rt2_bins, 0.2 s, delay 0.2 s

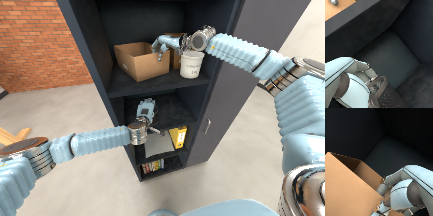R 676 -162 1405, 34 19 -92, 81 44 39, 0, tips 17 77 124, 24 94 126, 6 94 126, -11 92 122, -27 95 105. L 553 -85 1133, 35 -12 -93, -88 30 -37, 83, tips 16 -37 127, 25 -136 128, 6 -137 127, -12 -132 123, -27 -134 107. Camera 95 -23 1579, 72 -20 -66, -27 -96 0

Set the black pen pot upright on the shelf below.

0 128 128 128 128 128 128 254 128 128 128 128 128 128 128 128 128 128 128 128 128 128 128 151 134 104 128 131 132 94 128 128 128 128 128 128 128 128 128 128 128 128 128 128 128
